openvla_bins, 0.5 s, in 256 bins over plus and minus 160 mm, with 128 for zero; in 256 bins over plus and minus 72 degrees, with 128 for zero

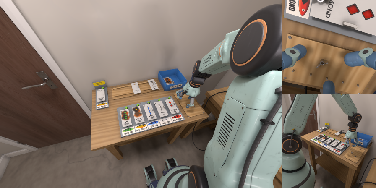R 294 44 691, 0 65 76, -3 -76 65, 56, tips 0 -45 146, 28 16 134, -27 16 134. Base. Head -16 50. Camera 621, 0 -64 -77

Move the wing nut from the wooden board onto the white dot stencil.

153 138 145 128 165 172 57 128 139 121 124 127 128 132 126 128 128 128 128 128 128
